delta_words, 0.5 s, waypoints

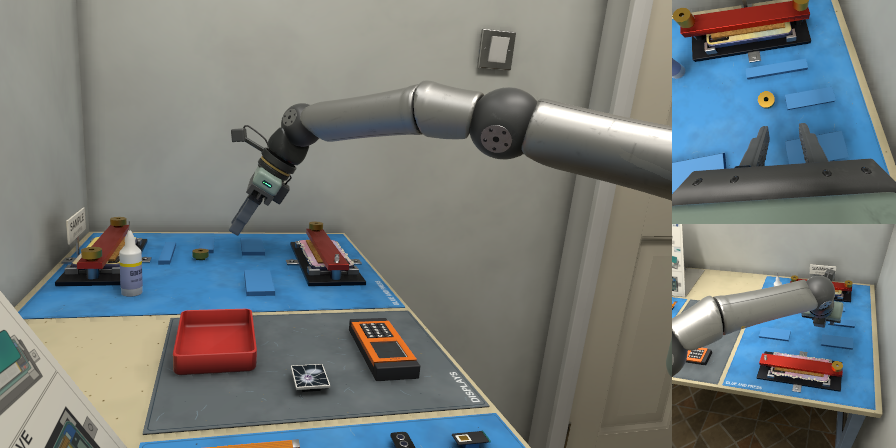R -172 235 913, -51 86 -2, -11 -5 99, 39. Base. Camera 299, 2 24 97, 100 -6 0

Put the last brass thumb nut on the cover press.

R left 56 down 15 near 33 tipnear 3 cw 3 tipleft 11 B500500500
